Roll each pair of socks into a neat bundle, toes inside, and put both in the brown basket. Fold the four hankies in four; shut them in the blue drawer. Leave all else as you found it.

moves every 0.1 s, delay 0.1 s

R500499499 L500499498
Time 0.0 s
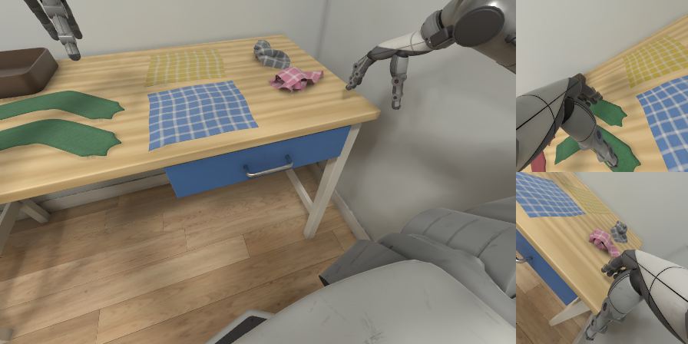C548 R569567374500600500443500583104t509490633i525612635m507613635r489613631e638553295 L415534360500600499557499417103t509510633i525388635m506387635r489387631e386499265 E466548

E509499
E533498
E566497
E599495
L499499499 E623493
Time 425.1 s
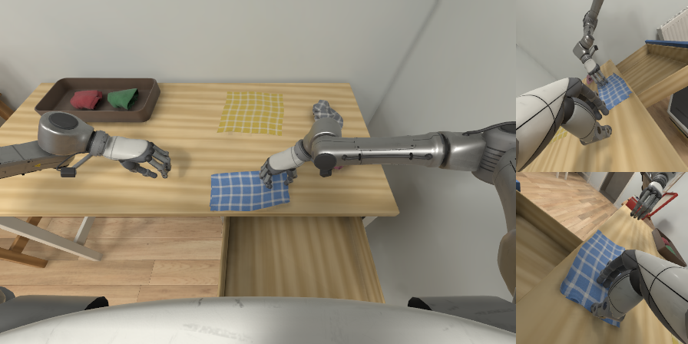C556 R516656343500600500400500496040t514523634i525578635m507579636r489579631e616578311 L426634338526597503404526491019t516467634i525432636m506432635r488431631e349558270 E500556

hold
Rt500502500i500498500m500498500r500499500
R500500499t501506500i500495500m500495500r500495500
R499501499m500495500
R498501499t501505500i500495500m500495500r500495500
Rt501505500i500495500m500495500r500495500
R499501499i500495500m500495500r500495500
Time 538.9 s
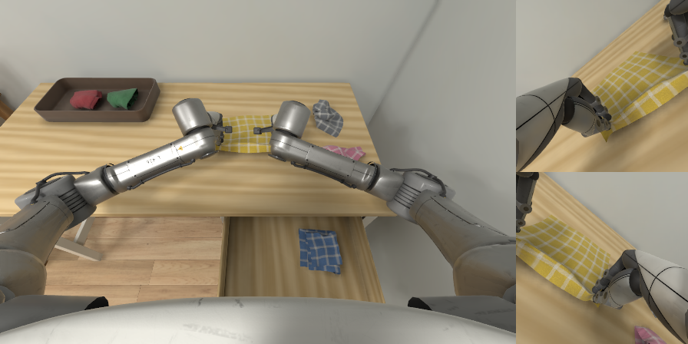C556 R515645377500600501496499600000t517541636i526554636m507555636r489551631e591611304 L465644378500600501493501400000t517458635i525445636m507445636r488449632e392607298 E500556

R501500475502499500500t502520493 L501501479502500500500t502482494
R501500474502499500500t502520493 L500501478502500500500t502482494
R501500474502499500500t502520493 L500501478502500500500t502482494
R500500474501499500500t502520493 L500500477t502482493
R500499474501499500500t502520493e506505491 L501499477501500500500t502482493e494503491
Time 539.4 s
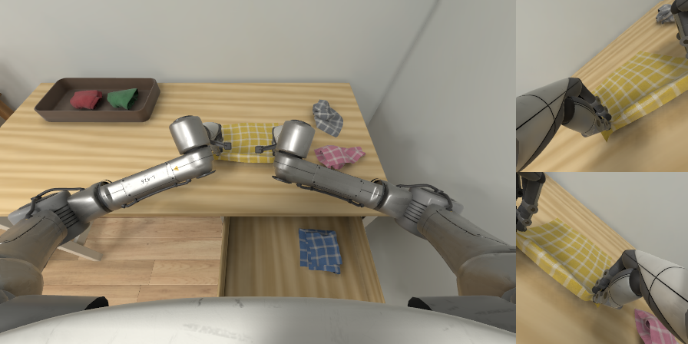C556 R515645364500600505495495600000t517541636i526554636m507555636r489551631e594616297 L465645367501600505493505400000t517458635i525445636m507445636r488449632e389611291 E500556

R500498475t502520493e506503492 L500498477t502482493
R501497475t502520493 L500497477500501501500t502482494
R500496475499499500500t502520493 L501496476t502482494
R500494475t502520493 L500494475t502482494
R500494475t502520493 L500493475t502482494
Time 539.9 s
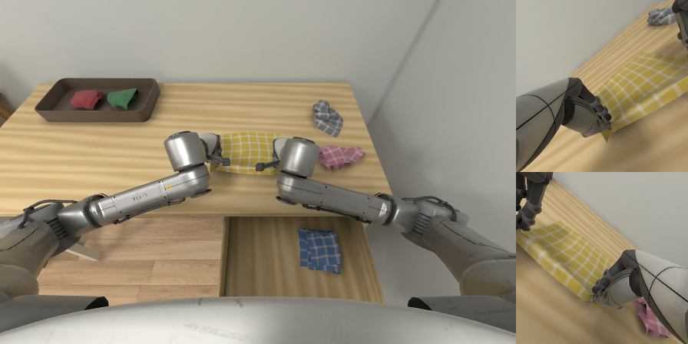C556 R515643350499600505493495600000t517541636i526554636m507555636r489551631e597618292 L465643354500600506492506400000t517458635i525445636m507445636r488449632e385613285 E500556

R500494479t502520493 L500494479500501500500t502482494
R500495484500499499500t502520493 L501495484t502482493
R500497490t502520493 L501497490t502482493
Rt502520493 Lt502482493
Rt502520493 L500499499t502482494
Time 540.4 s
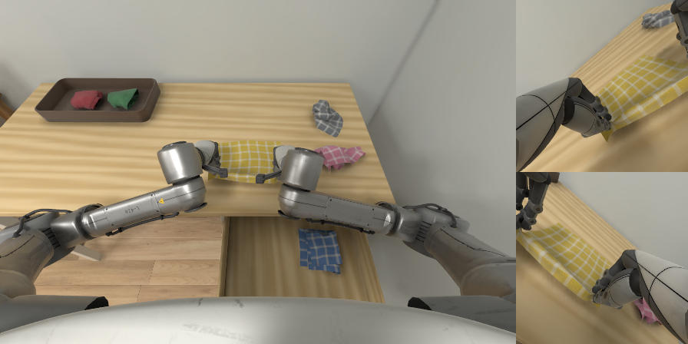C556 R515641343500600505492495600000t517541636i526554636m507555636r489551631e597620290 L465641347500600506492506401000t517458635i525445636m507445636r488449632e384614282 E500556

Rt502520493 Lt502482494
Rt502520493 Lt502482494
Rt502520493 Lt502482494
Rt502520493 Lt502482494
R500498501t502520493 L501499500499500500500t502482493
R500497505499500500500t502520493 L501498503498500500500t502482493
R500496509497500500500t502520493e499493511 L500498507497500500500t502482493
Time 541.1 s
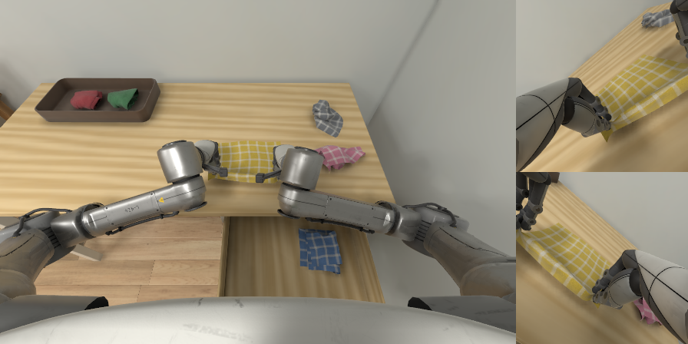C556 R515641345500600504492496600000t517541636i526554636m507555636r489551631e597620291 L465641348500600504492504400000t517458635i525445636m507445636r488449632e385614283 E500556

R500495513496500500500t502520493 L499498510497499500500t502482494
R500494516496501500500t502520493 L500498511496499500500t502482494e502492514
R500495516495501500500t502520493 L500498511495500500500t502482494e503491515
R500495517495500500500t502520493 L499498512495500501500t502482494
R500496517496500500500t502520493 L500498512496499500500t502482494
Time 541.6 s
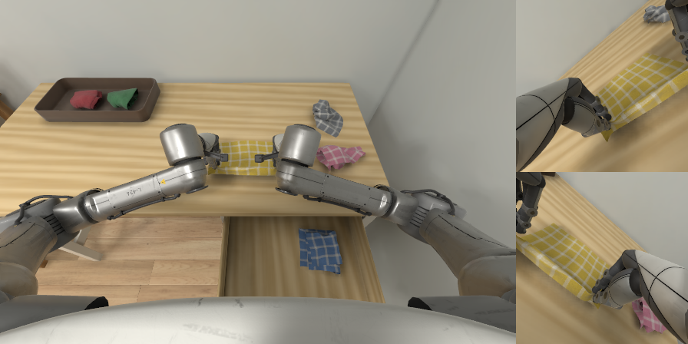C556 R515639353501600495493505600000t517541636i526554636m507555636r489551631e595615298 L464640354500600496492496400000t517458635i525445636m507445636r488449632e386610290 E500556

R499497516496500500500t502520493 L500499512496499500500t502482494
R500499516495500500500t502520493 L500499512495499501500t502482494
R500500517495500500500t502520493 L499500512495499501500t502482494
R500502517496500500500t502520493 L500500512495500500500t502482494
R499503516496500500500t502520493 L500501511495500500500t502482494
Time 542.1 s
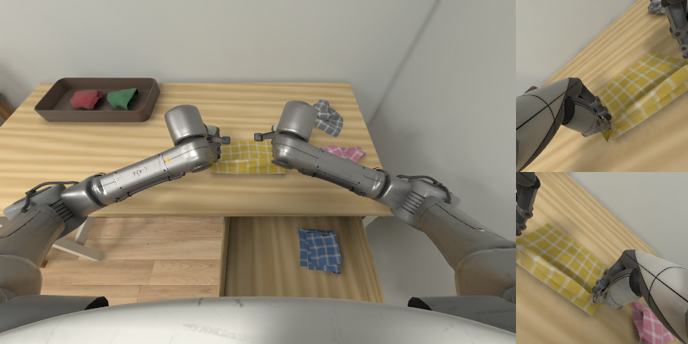C556 R515639362501599486493514599000t517541636i526554636m507555636r489551631e591611303 L464641361499599486494486401000t517458635i526444636m507445636r488449632e389607296 E500556

R499503515495500500500t502520493 L500502511495499500500t502482494
R500504516495500500500t502520493e494491511 L499503512495499500500t502482494
R500505516496500500500t502520493e494490511 L499503512496500500500t502482494
R500506515495500500500t502520493 L500504512496500501500t502483494
R500506515495500499500t502520493 L500505511495499501500t502483494
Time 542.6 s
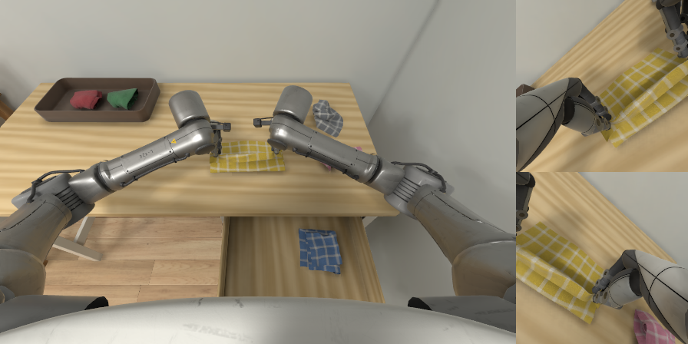C556 R514642371501597476493524597000t517541636i526554636m507555636r489551631e587607309 L464643367499597476495476403000t517457635i526444636m507445636r488449632e393605301 E500556

R500506515495500499500t502520493 L500505511494499500500t502482494
R500507515495499500500t502520493 L500506511494499500500t502482494
R500509513495499500500t502520493 L500507511495499500500t502483494
R500509513495500500500t502520493 L500508511495499500500t502483494m499506497
R500508511496500500500t502520493 L500507509496500500500t502483494
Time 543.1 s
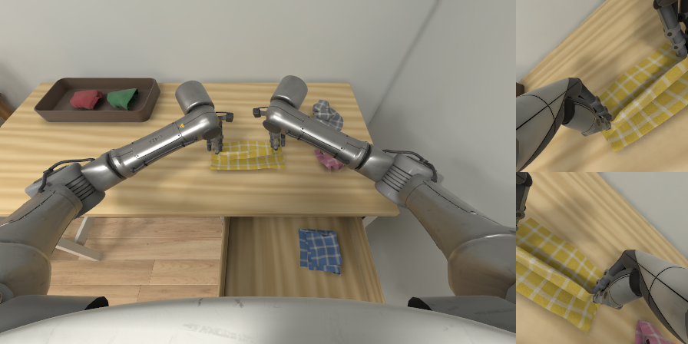C556 R514647379503594465492535593000t517541636i526554636m507555636r489551631e581604314 L464647373499594465497465406000t517457635i526444636m507445636r488449632e398603306 E500556

R500506508497499500500t502520493 L500505507497500501500t502483494
R500503503t502520493 L500503503t502483494
R500501500500500500500t502520493 Lt502483494
Rt502520493 Lt502483494
Rt502520493 Lt502483494
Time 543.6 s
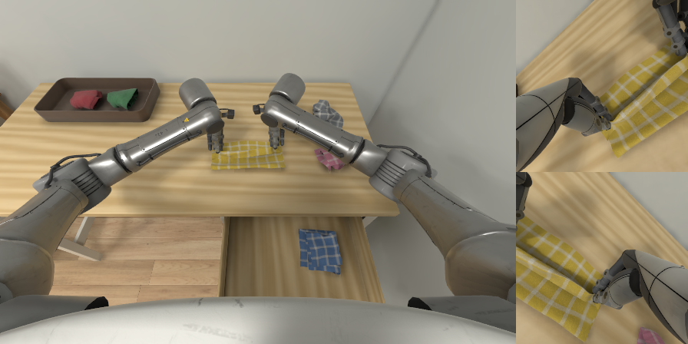C556 R514649381503593462492538592000t517541636i526554636m507555636r489551631e579603315 L463649375498593463497463407000t517457635i526444636m506445636r488449632e400602307 E500556

Rt502520493 Lt502483494
Rt502516495i497494498m499496498r500503500 Lt501486495i498509497m500504498r500498500
R501499499t500505497i499505500m500505499r500509500 Lt500498498i499498500m500495499r500491500
Rt499492499i500514501m500514500r500521502 Lt498510499i500485501m500486500r500479502
Rt498488499i500517500m500514500r500515500 Lt498513499i500483500m500486499r500485500
Rt498486500i500515499m500512499r500509499 Lt498514500i500484500m500488500r500491499
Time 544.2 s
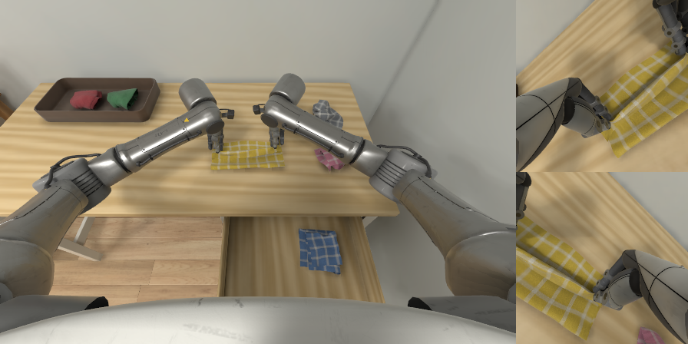C556 R514649381503593463492537592007t517539634i525561637m507564636r489565632e579603315 L463649375498593463497463407008t517461634i525437637m507436636r488435633e400602307 E500556

Rt499493500i500508499m500505500r500504499 Lt499507500i499495499m500495500r500496499
Rm500502500 Lt500502500
hold
Rr500501500
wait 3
R500499499501500500500
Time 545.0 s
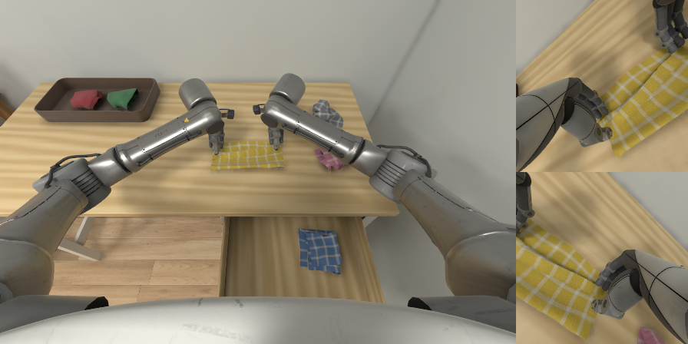C556 R514649381503593463492537592027t515529634i525572636m507572636r489572631e579603315 L463649375498593463497463407026t515471634i524428636m507428635r488428632e400602307 E500556

R500498497503500500500 L501498497502500499500
R501499497505500500500 L501498497505500499500
R501499498507500500500 L500499498507500500500
R500499501507500501500 L500499501508500500500
R500499504507500501500 L500500504507500500500
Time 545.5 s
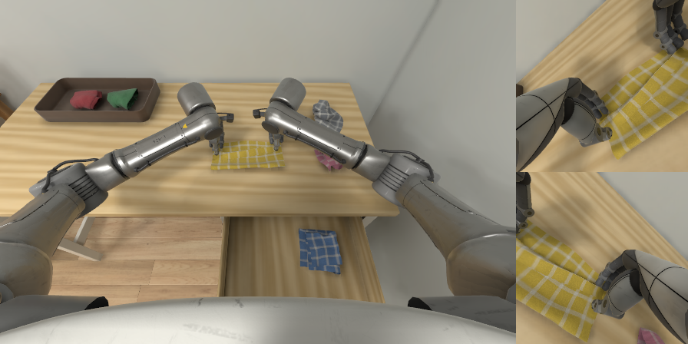C556 R514649381503596472492528596027t515529634i525572636m507572636r489572631e582605313 L463649376499596472497472404026t515471634i524428636m507428635r488428632e398604305 E500556

R501500505506500500500 L500501505506500500500
R501500506505500500500 L500500506504500500500
R501500506504500501500 L500500506503500500500
R501500506 L501499506503500500500e501498503
R500500506502500500500 L501500506503500500500e501498503
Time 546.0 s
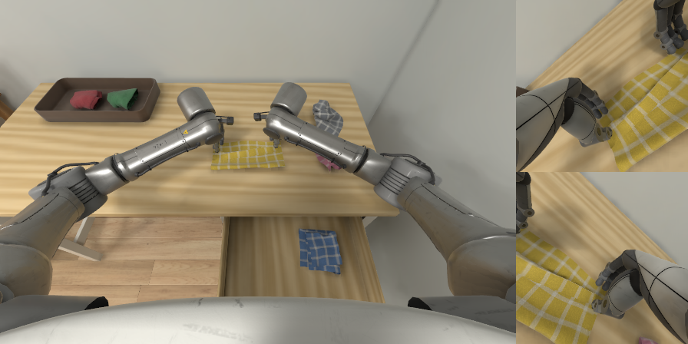C556 R514650385502598480491521597027t515529634i525572636m507572636r489572631e582606312 L463650379499598479496479402026t515471634i524428636m507428635r488428632e398604304 E500556

R500499506503500500500 L500499506503500500500
R500500505 L500500505
R501500503502500500500 L500499503502500499500
R501499501 L500499502
R500499500
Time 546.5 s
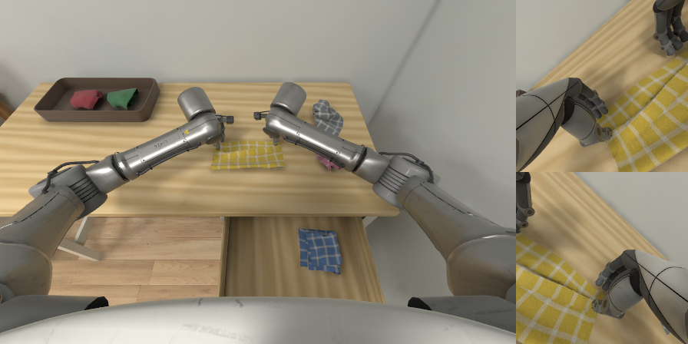C556 R514650388502599483491517598027t515529634i525572636m507572636r489572631e582606312 L463650382500598482496482402026t515471634i524428636m507428635r488428632e398604304 E500556

hold
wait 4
R501499498
hold
hold
R500499498 L501499498
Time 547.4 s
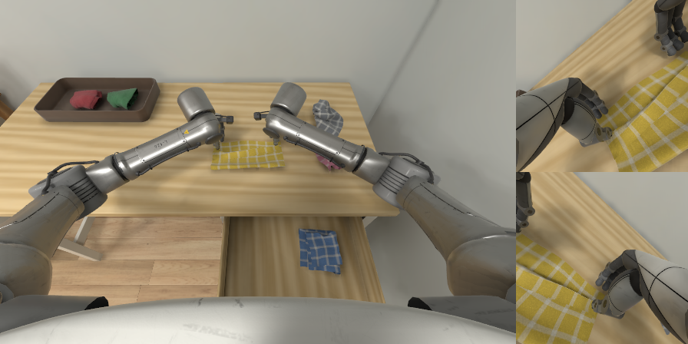C556 R514650388502599483491517598027t515529634i525572636m507572636r489572631e582606312 L463650383500598483496483402026t515471634i524428636m507428635r488428632e398604304 E500556

R499498496 L501498495
R499497494 L502498492500501501500
R499497491 L502497488500502501500
R499497488500500501500 L503497485500502500500
R498497487 L503497484500502500500
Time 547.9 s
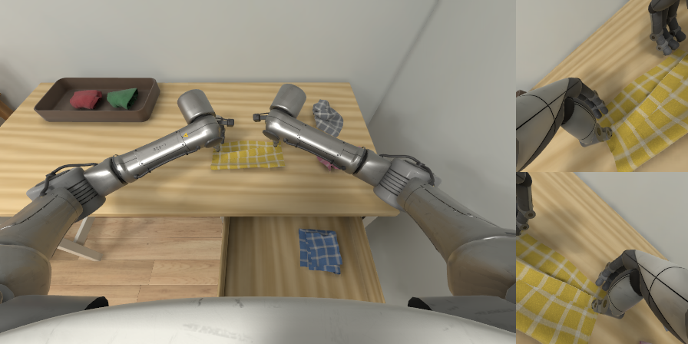C556 R513649385501599483491517598027t515529634i525572636m507572636r489572631e583607311 L464649378499598483494483402026t515471634i524428636m507428635r488428632e396605302 E500556

R498498486 L502498483500502501500
R499499486 L501499483500502501500
R499500487499500500500e503501498 L501500483
R499501487 L502501484
R499502487 L501502484
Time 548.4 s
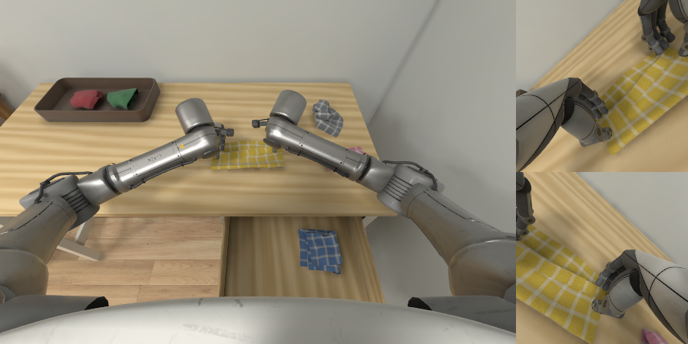C556 R512649378501598483491517598027t515529634i525572636m507572636r489572631e585609309 L465649369498599483492483402026t515471634i524428636m507428635r488428632e394607299 E500556

R499505489 L500505487
R500507492 L500508490
R500508495 L501509494
R500507498 L501507498
hold
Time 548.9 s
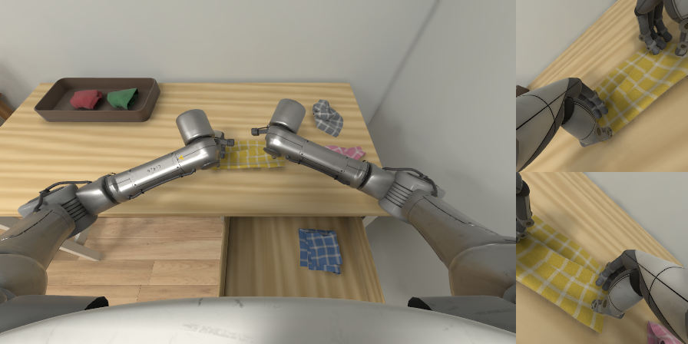C556 R512653375501598482491518598027t515529634i525572636m507572636r489572631e585611306 L465653365498598483492483402026t515471634i524428636m507428635r488428632e393610296 E500556

L500500499
hold
hold
R501500500 L501499501
R501500502 L501499503
R500499504 L500499506
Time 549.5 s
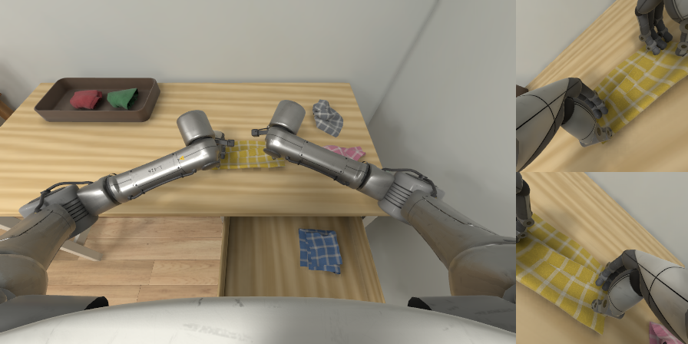C556 R512653375501598482491518598027t515529634i525572636m507572636r489572631e585611306 L465653366498598483492483402026t515471634i524428636m507428635r488428632e393610296 E500556

R500499505 L500499508500500499500
R500499506 L500499508
R500499506 L501499507e502495507
R501498506501500500500 L500499508
R501498506 L500499508
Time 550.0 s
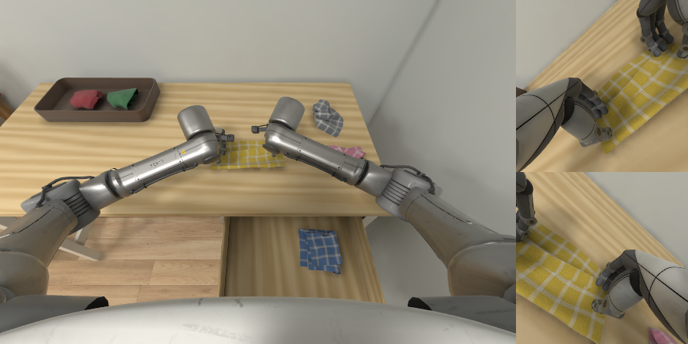C556 R512653379501598482491518598027t515529634i525572636m507572636r489572631e584610308 L465654371499598482492482402026t515471634i524428636m507428635r488428632e394608298 E500556

R501499506 L501499508
R501500505 L500499508
R501499505 L500499508
R500499505 L500499507
R500499504 L501499506
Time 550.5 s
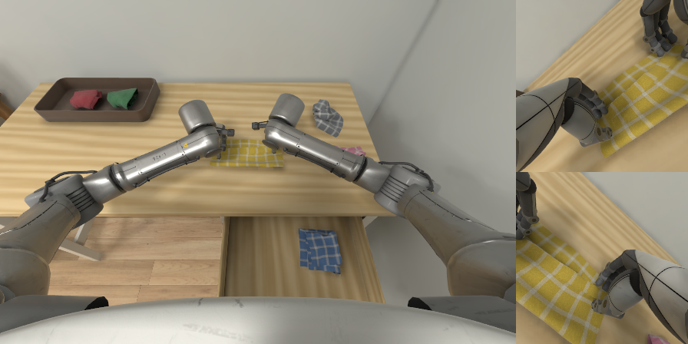C556 R512653382501598483491517598027t515529634i525572636m507572636r489572631e582609309 L465654376499598482492482402026t515471634i524428636m507428635r488428632e396607301 E500556

R500499503 L501499504
L500498502
hold
L500499499
hold
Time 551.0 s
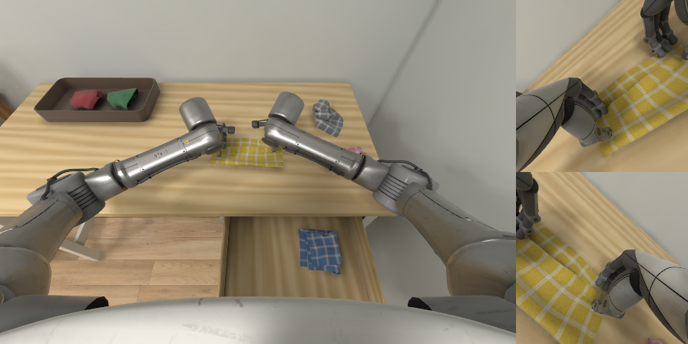C556 R512653383501598483491517598027t515529634i525572636m507572636r489572631e582609310 L465653377499598483492482402026t515471634i524428636m507428635r488428632e396607302 E500556

hold
hold
hold
R501495498501501500500t500497500i500503500m500504500r500504500 L500495498501501500500t500503500i500497500m500497500r500497500
R502492497503501500500 L499492498503501499500
R503489494505502500500i500503500 L498489497505500499500
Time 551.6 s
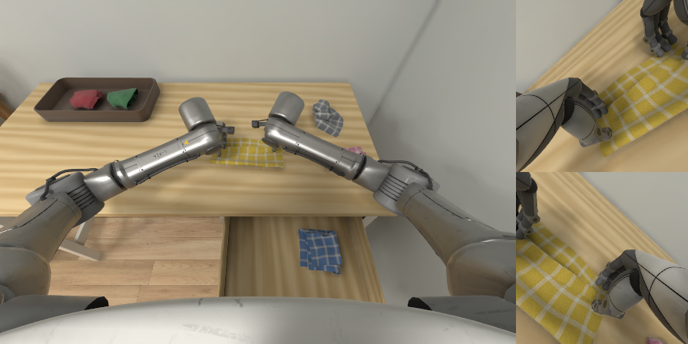C556 R512652383501599485492515599031t515527634i525574636m507574636r489575631e583609309 L465652377499599485491485402030t515472634i524426636m507426635r488426632e395607301 E500556

R503489490506503500500 L499489495506500500500
R503493485506504500500 L499492493506500500500
R503497482504503500500e508506491 L498497492504500500500
R503499482503502500500 L498499492503500500500
R503500483503502500500 L498500492503500500500
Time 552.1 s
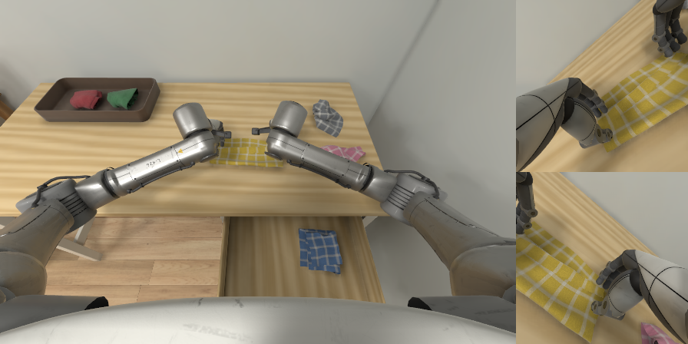C556 R514649376500600494498506600033t515526634i525576636m507576636r489576631e587613304 L464649374499600494491494401031t515473634i524425636m507425636r488425632e392608297 E500556

R503501482503502500500 L498501492503500500500
R502501482503502500500 L499501492503500499500
R502505487502502500500 L500505494503500499500
R501510492502502500500 L500509496502500500500
R500510496 L500510498
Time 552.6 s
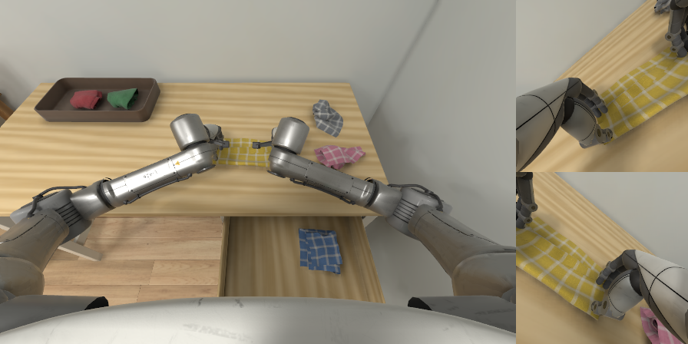C556 R515651369500600500502500600033t515526634i525576636m507576636r489576631e590617298 L463652372500600499491499400031t515473634i524425636m507425636r488425632e390611292 E500556

R500509499 L500509499501500500500
hold
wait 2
R501499499
hold
hold
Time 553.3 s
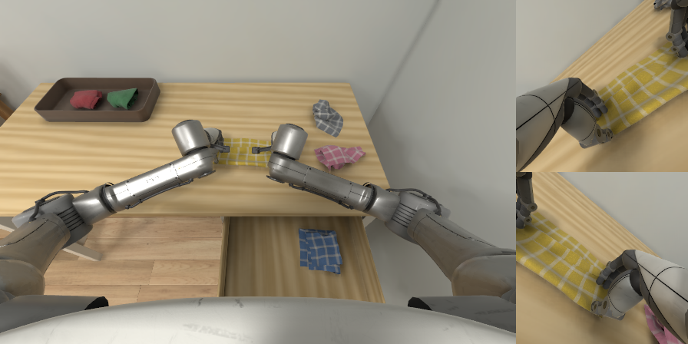C556 R515654369500600500502500600033t515526634i525576636m507576636r489576631e589618297 L463654371500600500491500400031t515473634i524425636m507425636r488425632e391612291 E500556

R500500499 L500500499
R500501499 L500502499
L501503499
R501501499 L501502499
R501501499 L500502499
R500502499 L500502499
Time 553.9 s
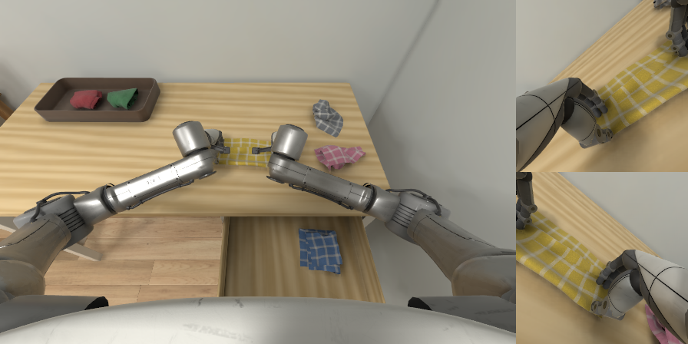C556 R515655369500600500502500600033t515526634i525576636m507576636r489576631e589618297 L463655372500600500491500400031t515473634i524425636m507425635r488425632e391613291 E500556

R500502499 L500503499
hold
Li501499500
R500502499
hold
Lm500499501
Rm500501500
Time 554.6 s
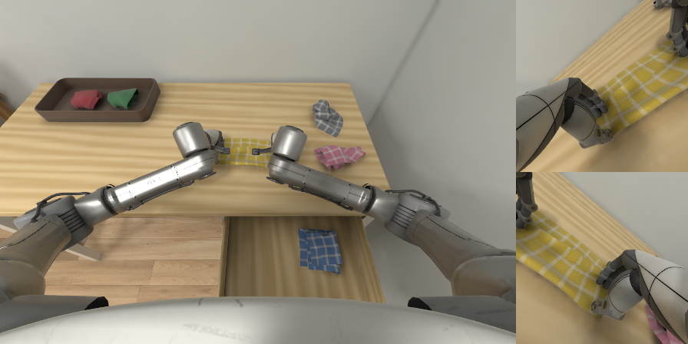C556 R515655369500600500502500600033t515526634i525575636m506576635r489576631e589619297 L463656372500600500491500400031t515473634i525426635m507426635r488425632e391613291 E500556

Rt500499500
Lm500498501
Rt501504500i500496500m500497500r500497500 Lt500497500i500503500m500503500r500504500
Ri500495500m500496500r500495500 Lt501495500i500504500m500504500r500506500
Ri500494500m500496500 Li500504500
Rt501504500i500494500m500496500r500495500 L500503498t501496500i500504500m500504500r500506500
Rt501504500i500494500m500496500r500495500 Lt501497500i500504500m500504500r500506500
Ri500494500m500496500r500495500 Lt501497500i500504500r500506500
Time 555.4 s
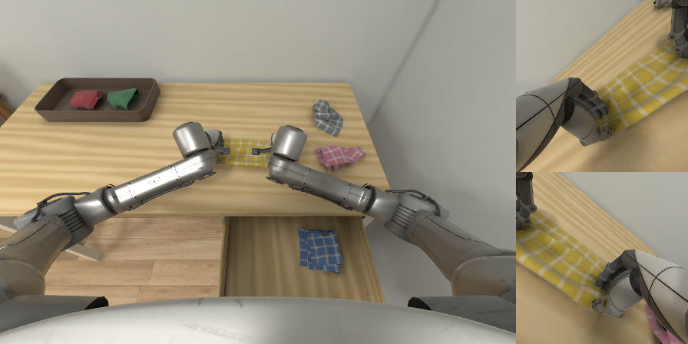C556 R515655369500600500502500600021t515531634i525568636m506570635r489569631e589619297 L463656372500600500491500400020t515468634i525431635m507431635r488434632e391613291 E500556

Rt501504500i500494499m500496500r500495500 Lt501496500i500504500m500504501r500506500
Rt501504500i500494499m500496500r500495500 Li500504500r500506500
Ri500494500m500496500r500495500 L500504498t501496500i500505500m500504501r500506499
Rt501504500m500496500r500495500 Lt501496500i500505500m500504500r500506499
Rt501504500i500495500m500496500r500495500 Lt501496500i500505500m500504500r500506500
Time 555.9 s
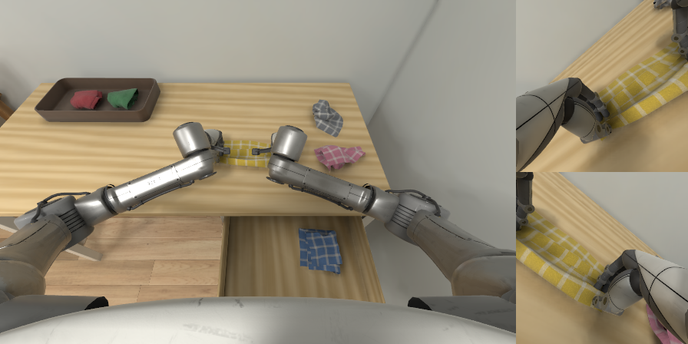C556 R515655369500600500502500600010t516536634i525560636m506563635r489561631e589619297 L463656372500600500491501400010t516464634i525438635m507437635r488443631e391613291 E500556

Rt501504500i500494500m500496500r500495500 Lt501495500i500505500m500504500
Rt501505500i500494500m500496500r500495500 Lt501495500i500505500m500504501r500504500
R501502499t501505500i500494499m500496500r500495500 L499503498t501495500i500505500m500504501
Rt501506500m500495501r500495500 Lt501494500i500506500m500502501
R501502499t500502499m500495500 Lt501493500i500507499m500499500
